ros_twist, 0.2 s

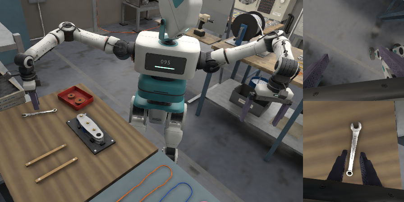R 309 -636 59, 1 0 -100, -89 -45 -1, 32. L 398 429 242, 0 0 -100, 0 -100 0, 128. Base. Camera 1155 -7 845, -79 -3 -61, -11 99 9

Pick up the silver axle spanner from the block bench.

right_twist: {linear: {x: 0.004, y: 0.000, z: -0.040}, angular: {x: 0.00, y: 0.00, z: 0.00}}
right_gripper: {position: 0.032}
left_twist: {linear: {x: 0.000, y: 0.000, z: 0.000}, angular: {x: 0.00, y: 0.00, z: 0.00}}
left_gripper: {position: 0.128}
cmd_vel: {linear: {x: 0.000, y: 0.000}, angular: {z: 0.00}}
